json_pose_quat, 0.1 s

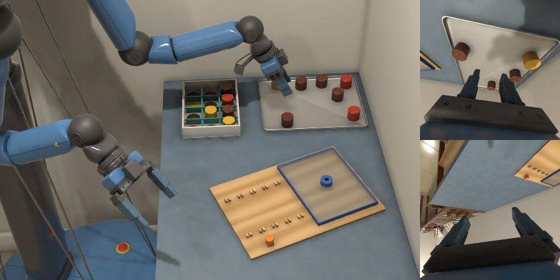R 404 -290 226, 72 -26 -64, 35 94 0, 94. L 594 361 85, 45 10 -88, -24 97 -1, 45. Base. Camera 798 -1248 1358, -20 71 -68, 97 23 -4
{"right": {"position": [0.404, -0.290, 0.226], "rotation": [0.416, 0.159, 0.892, -0.074], "gripper": 0.094}, "left": {"position": [0.594, 0.361, 0.085], "rotation": [0.239, -0.120, 0.963, 0.025], "gripper": 0.045}, "base": [0.000, 0.000, 0.000]}

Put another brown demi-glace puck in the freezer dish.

{"right": {"position": [0.405, -0.289, 0.225]}, "left": {"position": [0.652, 0.387, 0.085], "rotation": [0.255, -0.119, 0.959, 0.028]}}
